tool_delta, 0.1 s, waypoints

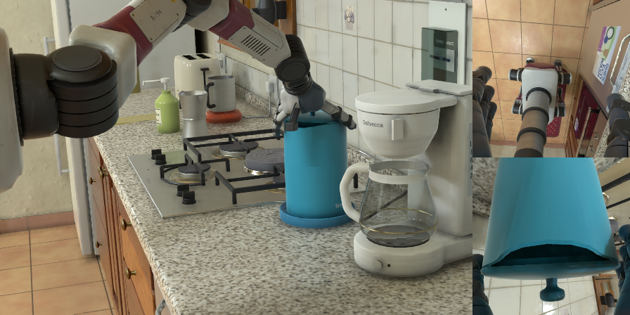R 151 369 1702, 25 72 65, -94 0 35, 126, tips 0 -86 139, 23 82 142, 0 84 141, -23 83 142. L -498 288 1383, 0 100 0, 97 0 26, 126, tips 0 76 145, 23 -74 147, 0 -74 147, -23 -74 147. Camera 587, -1 25 97, 100 5 0

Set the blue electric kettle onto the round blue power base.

R500500494499499500500t500494495i500508495m500506495r500507495
